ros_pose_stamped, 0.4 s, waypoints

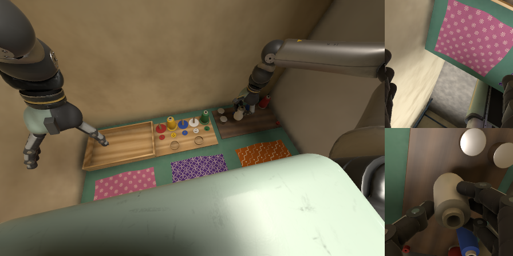R 485 -367 933, 1 1 -100, 94 34 1, 37, tips 0 -25 144, 23 18 145, 0 30 147, -23 17 144. L 314 288 1148, -31 29 -91, 25 -89 -37, 126, tips 0 76 145, 23 -74 147, 0 -74 147, -23 -74 147. Base. Head -12 60. Camera 118 -15 1488, 49 -10 -87, -21 -98 0
right_pose: {position: {x: 0.4852, y: -0.3668, z: 0.9326}, orientation: {x: 0.575, y: 0.818, z: 0.005, w: 0.002}}
right_gripper: {position: 0.0370}
right_thumb: {thumb_x: 0.0000, thumb_y: -0.0247, thumb_z: 0.1441}
right_index: {index_x: 0.0230, index_y: 0.0179, index_z: 0.1447}
right_middle: {middle_x: 0.0000, middle_y: 0.0301, middle_z: 0.1470}
right_ring: {ring_x: -0.0230, ring_y: 0.0173, ring_z: 0.1445}
left_pose: {position: {x: 0.3141, y: 0.2875, z: 1.1483}, orientation: {x: -0.964, y: -0.153, z: 0.132, w: 0.173}}
left_gripper: {position: 0.1261}
left_thumb: {thumb_x: 0.0000, thumb_y: 0.0757, thumb_z: 0.1449}
left_index: {index_x: 0.0230, index_y: -0.0740, index_z: 0.1466}
left_middle: {middle_x: 0.0000, middle_y: -0.0740, middle_z: 0.1466}
left_ring: {ring_x: -0.0230, ring_y: -0.0740, ring_z: 0.1466}
base: {forward: 0.0000, left: 0.0000, turn_left: 0.000}
head: {pan: -0.209, tilt: 1.046}

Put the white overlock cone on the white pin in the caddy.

right_pose: {position: {x: 0.4915, y: -0.3319, z: 0.9827}, orientation: {x: 0.574, y: 0.819, z: 0.004, w: 0.001}}
right_gripper: {position: 0.0224}
right_thumb: {thumb_x: 0.0000, thumb_y: -0.0119, thumb_z: 0.1403}
right_index: {index_x: 0.0230, index_y: 0.0156, index_z: 0.1439}
right_middle: {middle_x: 0.0000, middle_y: 0.0128, middle_z: 0.1428}
right_ring: {ring_x: -0.0230, ring_y: 0.0156, ring_z: 0.1439}
left_pose: {position: {x: 0.3141, y: 0.2877, z: 1.1481}, orientation: {x: -0.964, y: -0.152, z: 0.131, w: 0.173}}
